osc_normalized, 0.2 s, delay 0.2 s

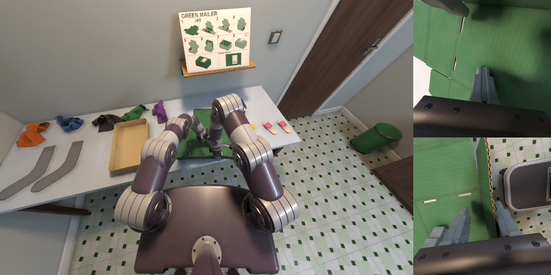R 400 -76 835, 1 -17 -99, -100 -1 -1, 46. L 511 -30 797, -16 -50 -85, -10 86 -49, 0. Base. Head 0 57. Camera 10 1 1651, 54 0 -84, 0 -100 0

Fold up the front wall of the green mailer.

[0.000, 0.003, -0.001, 0.000, 0.000, 0.000, 0.86, 0.000, 0.000, 0.000, 0.000, 0.000, 0.000, 0.99, 0.000, 0.000, 0.000, 0.000, 0.000]
